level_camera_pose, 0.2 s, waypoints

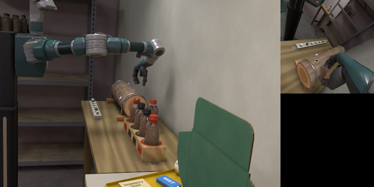R 22 273 1673, 7 99 7, -66 -1 75, 37, tips 15 21 125, 24 73 126, 7 73 125, -10 40 66, -21 39 60. Base. Camera 489, 1 20 98, 100 -7 0
R505568668507599507434499575037t500500500i500500500m500500500r500500500l500500500 B500500500

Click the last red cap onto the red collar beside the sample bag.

R508569676503600507446495584037m500501500
